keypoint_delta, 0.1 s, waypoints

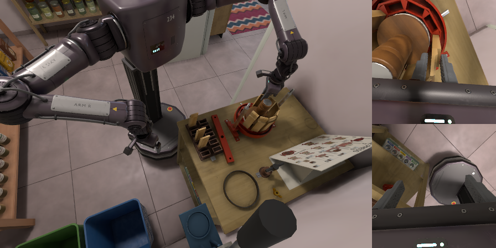R -130 741 288, 0 100 0, -93 0 36, 110. L 451 689 557, 0 100 1, 24 -1 97, 22. Base. Camera 1618, 6 87 48, 100 -6 0

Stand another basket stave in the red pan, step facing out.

R500500500 L501494501499500499499499499 B500500500
